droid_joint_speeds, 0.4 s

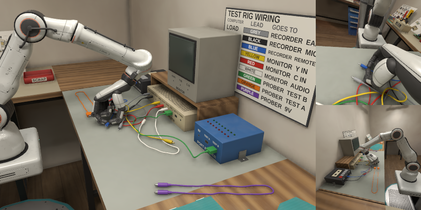R joints 10 25 93 -48 128 159, 456 -122 0, -14 -27 -95, -88 48 -1, 0, tips 25 54 154, 27 75 155, 9 62 98, -14 57 87, -30 57 79. Torso joints 355. Base. Camera 223 -1093 519, 39 83 -40, 90 -43 0

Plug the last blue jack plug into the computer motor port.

[-0.01, -0.04, -0.11, -0.16, 0.26, -0.17, 1.00, 0.000, -0.012, 0.008, -0.002, 0.007, 0.008, 0.000, 0.001, -0.013, -0.002, 0.004, -0.013, -0.002, 0.004, -0.010, 0.000, 0.000, 0.000, 0.000]
